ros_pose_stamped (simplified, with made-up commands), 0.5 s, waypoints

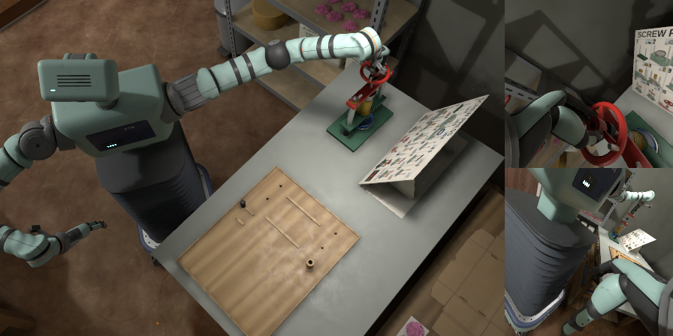R 312 -199 146, -27 0 -96, -25 97 7, 81, tips 13 -10 103, 18 89 104, 3 90 105. L 127 833 346, 1 -1 -100, 49 -87 2, 20, tips 12 -21 104, 18 -54 106, 3 -53 105. Base. Camera 898 263 1447, -45 7 -89, 28 96 -6
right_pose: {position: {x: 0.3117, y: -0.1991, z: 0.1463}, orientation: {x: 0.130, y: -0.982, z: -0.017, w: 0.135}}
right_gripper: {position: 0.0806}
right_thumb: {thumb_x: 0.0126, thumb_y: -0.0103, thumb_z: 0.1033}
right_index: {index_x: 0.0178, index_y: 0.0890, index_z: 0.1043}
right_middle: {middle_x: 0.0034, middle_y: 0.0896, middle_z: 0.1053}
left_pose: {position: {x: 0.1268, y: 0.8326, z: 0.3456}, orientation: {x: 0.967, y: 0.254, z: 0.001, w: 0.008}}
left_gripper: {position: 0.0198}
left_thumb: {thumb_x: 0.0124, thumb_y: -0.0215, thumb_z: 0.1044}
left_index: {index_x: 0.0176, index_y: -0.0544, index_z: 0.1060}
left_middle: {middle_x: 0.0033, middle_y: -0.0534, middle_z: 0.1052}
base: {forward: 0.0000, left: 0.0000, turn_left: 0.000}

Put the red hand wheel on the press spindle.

right_pose: {position: {x: 0.3115, y: -0.1994, z: 0.1463}, orientation: {x: 0.130, y: -0.982, z: -0.020, w: 0.135}}
left_pose: {position: {x: 0.1187, y: 0.8435, z: 0.3384}, orientation: {x: 0.963, y: 0.269, z: 0.001, w: 0.003}}
left_gripper: {position: 0.0059}
left_thumb: {thumb_x: 0.0141, thumb_y: -0.0352, thumb_z: 0.1006}
left_index: {index_x: 0.0170, index_y: -0.0444, index_z: 0.1031}
left_middle: {middle_x: 0.0038, middle_y: -0.0499, middle_z: 0.1044}
base: {forward: -0.0001, left: 0.0001, turn_left: 0.000}
